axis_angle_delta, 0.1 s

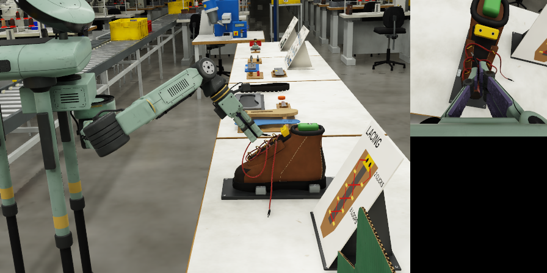R 716 -154 185, 60 -10 -79, 1 -99 13, 2. Base. Camera 463 -1659 647, 7 95 -29, 100 -8 -5

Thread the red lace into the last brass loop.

position: 0.1 -0.1 -0.4; rotation: -0.04 -0.98 0.22 4.6; gripper: 0.0
base: 0.0 0.0 0.0
